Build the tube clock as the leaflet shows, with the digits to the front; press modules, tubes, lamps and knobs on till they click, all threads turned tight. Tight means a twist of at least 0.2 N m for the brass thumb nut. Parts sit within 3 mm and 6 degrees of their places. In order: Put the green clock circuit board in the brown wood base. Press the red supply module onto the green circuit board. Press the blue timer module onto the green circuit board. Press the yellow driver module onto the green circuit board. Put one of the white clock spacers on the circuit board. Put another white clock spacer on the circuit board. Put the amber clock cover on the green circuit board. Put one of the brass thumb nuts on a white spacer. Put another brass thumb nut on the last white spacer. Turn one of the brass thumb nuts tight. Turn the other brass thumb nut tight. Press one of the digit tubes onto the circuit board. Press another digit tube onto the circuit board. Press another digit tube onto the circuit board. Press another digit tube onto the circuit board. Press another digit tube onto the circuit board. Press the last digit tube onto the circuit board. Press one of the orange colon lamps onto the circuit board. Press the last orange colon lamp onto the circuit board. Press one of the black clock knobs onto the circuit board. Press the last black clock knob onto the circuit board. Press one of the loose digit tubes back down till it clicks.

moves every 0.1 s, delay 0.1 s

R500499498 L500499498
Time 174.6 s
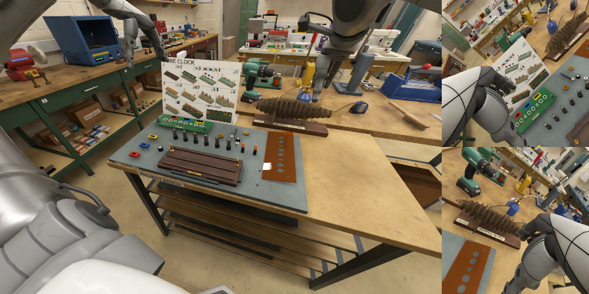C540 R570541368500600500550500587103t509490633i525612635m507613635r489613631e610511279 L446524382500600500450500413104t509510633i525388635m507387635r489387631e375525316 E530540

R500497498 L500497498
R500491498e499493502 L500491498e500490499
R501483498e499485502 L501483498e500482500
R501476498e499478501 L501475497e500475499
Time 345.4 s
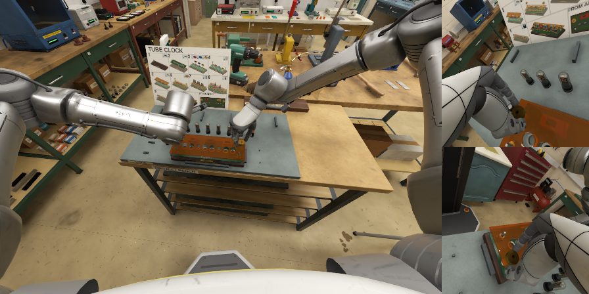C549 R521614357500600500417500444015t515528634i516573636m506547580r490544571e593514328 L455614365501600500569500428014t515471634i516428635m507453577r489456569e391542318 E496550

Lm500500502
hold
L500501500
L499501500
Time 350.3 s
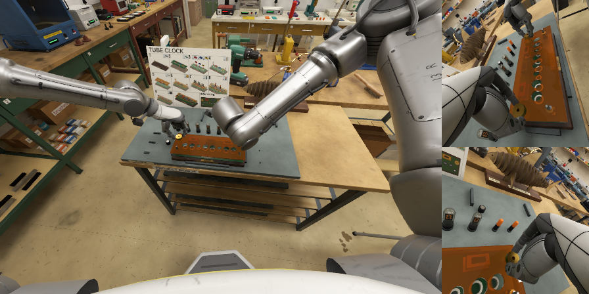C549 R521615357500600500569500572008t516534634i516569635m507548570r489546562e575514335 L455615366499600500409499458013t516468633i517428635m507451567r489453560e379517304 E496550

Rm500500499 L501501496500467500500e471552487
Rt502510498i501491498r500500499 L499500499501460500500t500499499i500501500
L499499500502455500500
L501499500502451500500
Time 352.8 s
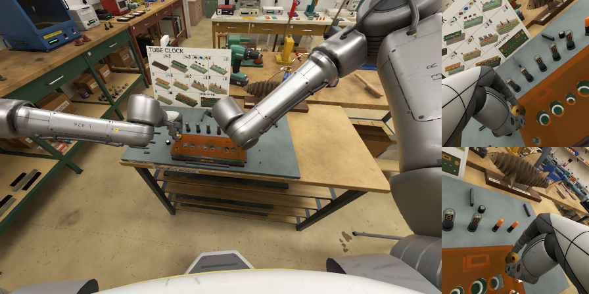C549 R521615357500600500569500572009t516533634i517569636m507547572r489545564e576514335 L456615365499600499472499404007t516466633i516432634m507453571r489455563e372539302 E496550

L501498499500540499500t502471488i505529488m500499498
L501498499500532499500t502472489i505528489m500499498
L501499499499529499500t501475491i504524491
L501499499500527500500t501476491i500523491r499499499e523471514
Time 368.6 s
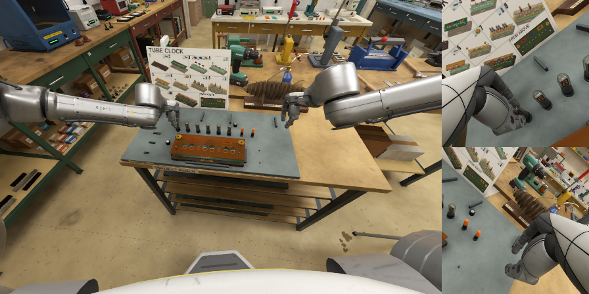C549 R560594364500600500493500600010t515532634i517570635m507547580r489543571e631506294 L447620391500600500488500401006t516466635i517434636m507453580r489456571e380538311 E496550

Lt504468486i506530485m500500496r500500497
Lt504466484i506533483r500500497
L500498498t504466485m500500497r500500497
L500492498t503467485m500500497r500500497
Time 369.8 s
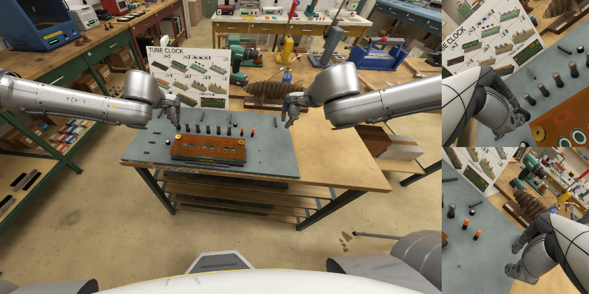C549 R560594364500600500493500600010t515532634i517570635m507547580r489543571e631506294 L456600371500600502488502401004t516464634i517436635m507452568r489455561e376525305 E496550

L516504460t503467485
L510516474t503467485
L505519488t503467485
L501514496t503467485
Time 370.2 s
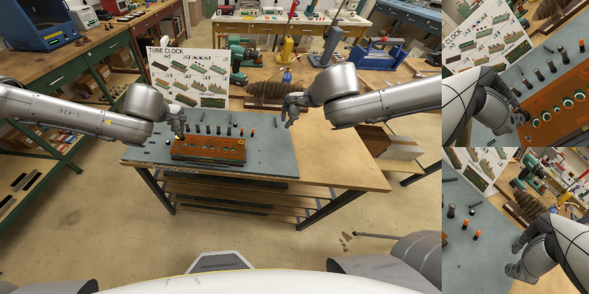C549 R560594364500600500493500600010t515532634i517570635m507547580r489543571e631506294 L461603358500600501488501401004t516464634i517436635m507452568r488453560e376526305 E496550

L500505498t503467485
L500500498t503467485
Lt503467485
Lt503467485
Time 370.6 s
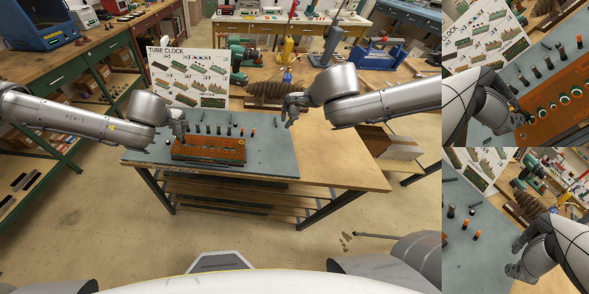C549 R560594364500600500493500600010t515532634i517570635m507547580r489543571e631506294 L462606357500600501488501401004t516464634i517436635m507452568r488453560e376529306 E496550

L499501499501502499500t503467485
L499503498501504499500t503467485i506532484
L499505498500504499500t503467485
L500506499t503467485
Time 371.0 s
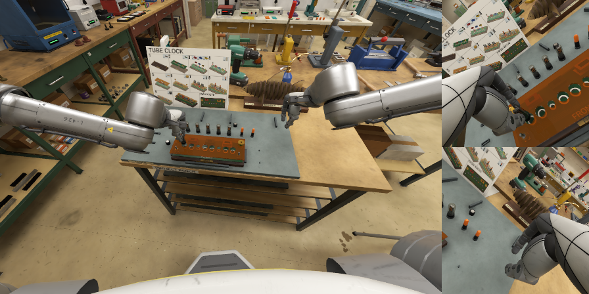C549 R560594364500600500493500600010t515532634i517570635m507547580r489543571e631506294 L462607357501600501485501401004t516464634i517435635m507452568r488453560e375530305 E496550

R500499499 L500508499500500500500t504467485
L500509499t504467485e502504503
Lt504467485
Lt504467485
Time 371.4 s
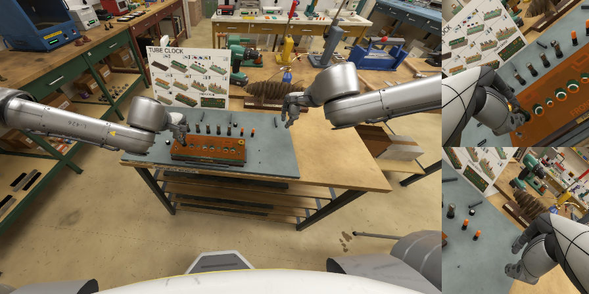C549 R560594364500600500493500600010t515532634i517570635m507547580r489543571e631506294 L462610357501600501484501401004t516464634i518435635m507452568r488453560e375532306 E496550

Lt504467485
Lt504467485
L500500499t504467485
L499502499t504467485
L499504499t504467485
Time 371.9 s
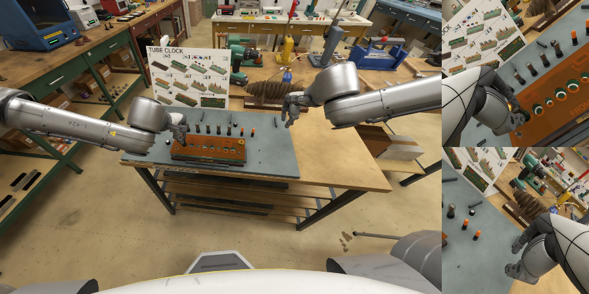C549 R560594364500600500493500600010t515532634i517570635m507547580r489543571e631506294 L462610357501600501484501401004t516464634i518435635m507452568r488453560e375532306 E496550

L499505499t504467485
L500505499500501500500t504467485
L500507499t504467485
L499509499t504467485
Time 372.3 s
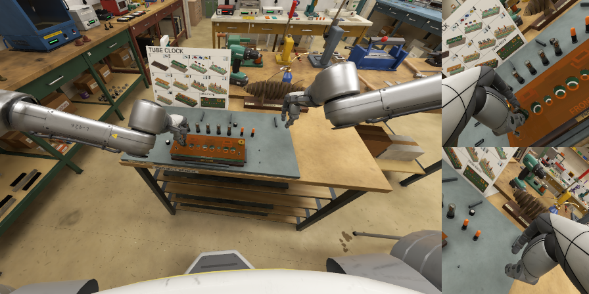C549 R560594364500600500493500600010t515532634i517570635m507547580r489543571e631506294 L462612357501600501483501401004t516464634i518435635m507452568r488453560e375533306 E496550

L499511499t504467485
L499514499t504467485
L499514499t504467485
L499512499t504467485i506533484
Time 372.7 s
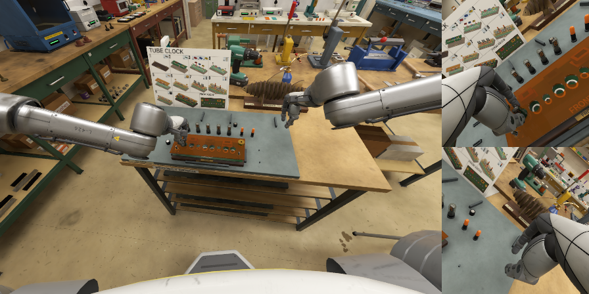C549 R560594365500600500493500600010t515532634i517570635m507547580r489543571e631506295 L462614358501600502483502401004t516463633i517435635m507452568r488453560e375536307 E496550

L499506499t504467485
L499500499t504467485
L499499499t504467485
Lt504467485
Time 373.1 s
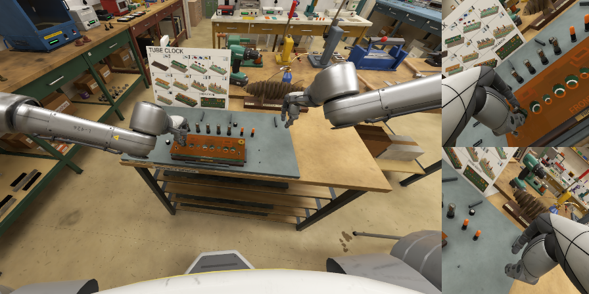C549 R560594365500600500493500600010t515532634i517570635m507547580r489543571e631506295 L462613357501600501483501401004t516464634i517436635m507452568r488453560e375535306 E496550

Lt504467485
Lt504466485
Lt503474490i505525489
Lt501491497i502509497
L500499499t500501500i501500500
Li500499500
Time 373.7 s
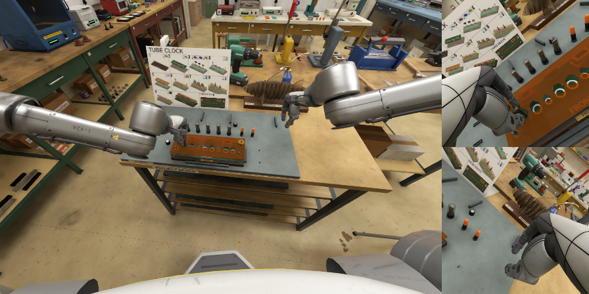C549 R560594364500600500493500600010t515532634i517570635m507547580r489543571e631506294 L462613357501600501483501401005t516465634i517435635m507452568r488453560e375535306 E496550

L499498498
Lt500500499i499500500
L500497499t500502500i500498500
L500494499t499506500i500495500m500500502r500502503
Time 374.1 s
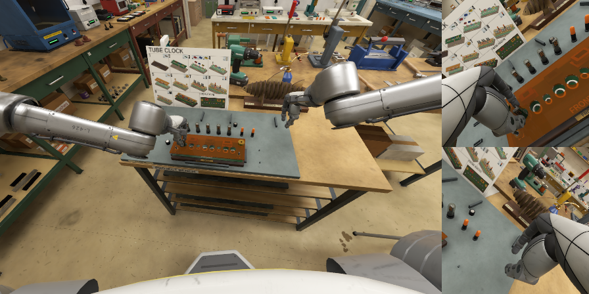C549 R560594364500600500493500600010t515532634i517570635m507547580r489543571e631506294 L461613357501600501483501401008t516466634i517433635m507452568r488453560e375535306 E496550

L500490499i500494500m500500505r500501505
L499483500i499496500m500503506r500501506e502485499
L499477504t500501500i500499500m500501507r501501506
L499479518500499500500i500501500m500499505r501501505
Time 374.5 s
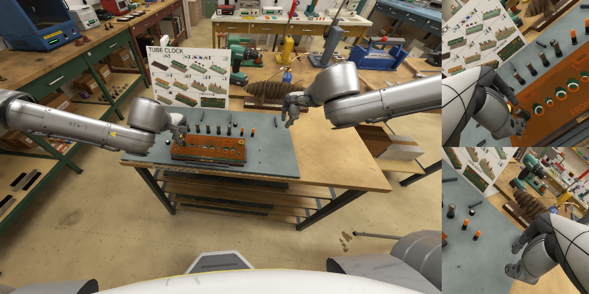C549 R560594364500600500493500600010t515532634i517570635m507547580r489543571e631506294 L462610357501600501483501401016t515472634i516427635m507453573r489454565e375532306 E496550

L498487534499498501500m500499504r500502504
L497495546499497501500
L497502551500497500500m500500502e519501516
L497508551501497500500m500500502e519507517
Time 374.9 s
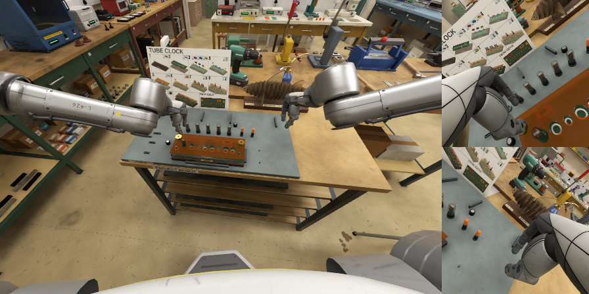C549 R560594364500600500493500600010t515532634i517570635m507547580r489543571e631506294 L461604370500600500486500401016t515472634i517427635m507453578r489457571e379527308 E496550

L496513546501497500500e521511518
L497516531
L498517516
L499511505
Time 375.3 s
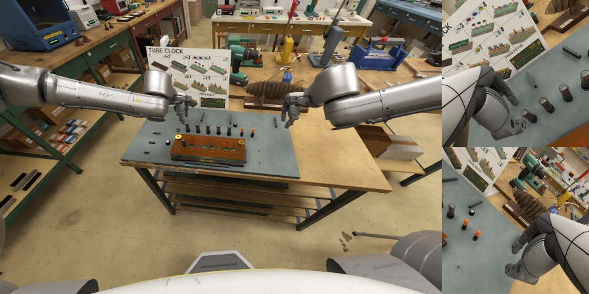C549 R560594364500600500493500600010t515532634i517570635m507547580r489543571e631506294 L460609388500600499489499401015t515472634i517427635m507453580r489457571e386530314 E496550

hold
hold
hold
L499503499
